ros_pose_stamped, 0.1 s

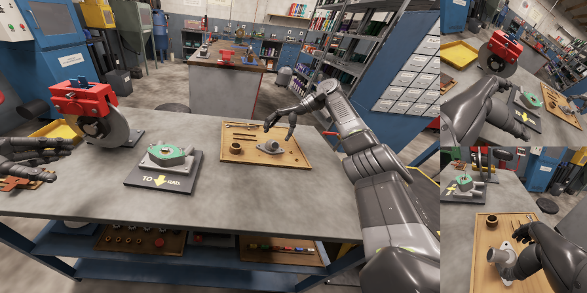R 561 -504 95, -20 33 -92, 86 50 -1, 72, tips 15 3 125, 21 90 126, 4 90 125, -12 91 122, -27 89 109. L 533 134 184, -4 -93 -37, -100 1 9, 96, tips 15 12 123, 21 -106 124, 4 -106 125, -13 -107 122, -28 -104 102. Base. Head -26 28. Camera 187 -41 436, 68 -38 -62, -42 -90 9
right_pose: {position: {x: 0.5611, y: -0.5042, z: 0.0945}, orientation: {x: -0.488, y: -0.850, z: -0.096, w: 0.173}}
right_gripper: {position: 0.0716}
right_thumb: {thumb_x: 0.0151, thumb_y: 0.0034, thumb_z: 0.1248}
right_index: {index_x: 0.0210, index_y: 0.0898, index_z: 0.1256}
right_middle: {middle_x: 0.0040, middle_y: 0.0901, middle_z: 0.1253}
right_ring: {ring_x: -0.0125, ring_y: 0.0911, ring_z: 0.1215}
right_little: {little_x: -0.0267, little_y: 0.0888, little_z: 0.1092}
left_pose: {position: {x: 0.5326, y: 0.1343, z: 0.1839}, orientation: {x: 0.602, y: -0.569, z: 0.367, w: 0.423}}
left_gripper: {position: 0.0960}
left_thumb: {thumb_x: 0.0150, thumb_y: 0.0120, thumb_z: 0.1231}
left_index: {index_x: 0.0211, index_y: -0.1056, index_z: 0.1242}
left_middle: {middle_x: 0.0040, middle_y: -0.1062, middle_z: 0.1253}
left_ring: {ring_x: -0.0126, ring_y: -0.1069, ring_z: 0.1215}
left_little: {little_x: -0.0281, little_y: -0.1044, little_z: 0.1022}
base: {forward: 0.0000, left: 0.0000, turn_left: 0.000}
head: {pan: -0.449, tilt: 0.480}

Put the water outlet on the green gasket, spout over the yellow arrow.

right_pose: {position: {x: 0.5621, y: -0.5028, z: 0.0750}, orientation: {x: -0.488, y: -0.850, z: -0.100, w: 0.174}}
right_gripper: {position: 0.0718}
right_thumb: {thumb_x: 0.0153, thumb_y: 0.0031, thumb_z: 0.1248}
right_index: {index_x: 0.0209, index_y: 0.0897, index_z: 0.1256}
right_middle: {middle_x: 0.0040, middle_y: 0.0902, middle_z: 0.1254}
right_ring: {ring_x: -0.0125, ring_y: 0.0907, ring_z: 0.1216}
right_little: {little_x: -0.0275, little_y: 0.0923, little_z: 0.1078}
left_pose: {position: {x: 0.5326, y: 0.1342, z: 0.1839}, orientation: {x: 0.602, y: -0.569, z: 0.367, w: 0.423}}
